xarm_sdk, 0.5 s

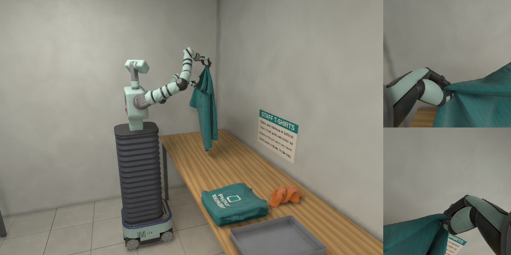R 566 -151 785, 45 17 -87, 89 -19 42, 0, tips 14 36 102, 17 47 105, 3 43 103. L 566 158 572, 43 -62 -66, -90 -38 -22, 0, tips 13 -39 102, 19 -47 105, 4 -46 103. Base. Camera -184 -2130 960, 28 91 -31, 95 -30 -1
right.set_servo_cartesian([565.9, -151.0, 784.7, 154.2, -13.6, 84.6])
right.set_gripper_position(0)
right.move_thumb(14.2, 36.1, 102.5)
right.move_index(17.5, 46.5, 105.3)
right.move_middle(3.1, 43.4, 103.3)
left.set_servo_cartesian([565.9, 157.6, 571.6, -161.4, -45.6, -80.6])
left.set_gripper_position(0)
left.move_thumb(13.4, -39.0, 101.6)
left.move_index(19.4, -46.6, 104.8)
left.move_middle(4.0, -45.9, 103.4)
base.move(0.0, 0.0, 0.0)

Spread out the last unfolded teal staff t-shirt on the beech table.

right.set_servo_cartesian([561.9, -170.3, 777.0, 154.1, -13.5, 92.4])
right.move_thumb(15.1, 50.5, 95.4)
right.move_index(16.6, 32.2, 99.1)
right.move_middle(3.8, 40.5, 102.3)
left.set_servo_cartesian([562.7, 181.9, 640.5, -158.7, -33.3, -90.1])
left.move_thumb(14.8, -50.6, 96.2)
left.move_index(17.1, -35.5, 99.7)
left.move_middle(4.1, -42.5, 102.0)
base.move(0.0, 0.2, 0.0)
